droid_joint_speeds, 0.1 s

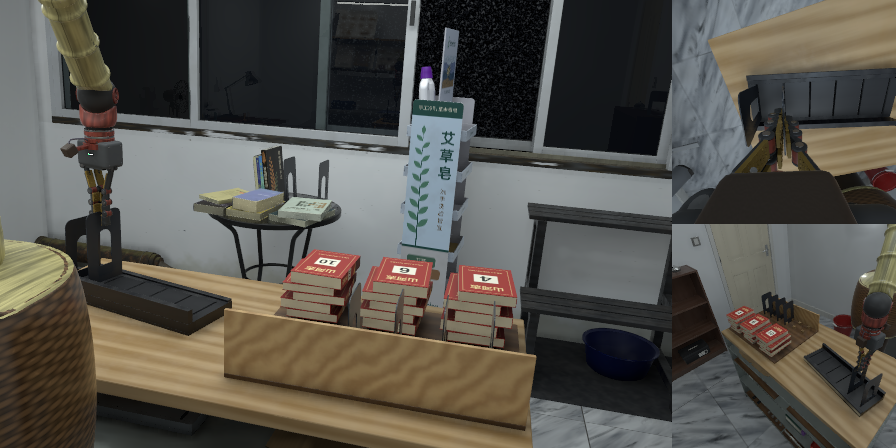R joints -12 32 29 76 1 42 29, 670 144 186, 1 1 -100, -30 -95 -1, 1. Torso joints 404. Base. Camera -595 -602 588, 95 15 -27, 17 -98 5

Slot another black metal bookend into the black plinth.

[-0.01, 0.04, 0.02, -0.01, 0.00, -0.05, 0.01, 1.00, 0.000, 0.000, 0.000, 0.00]
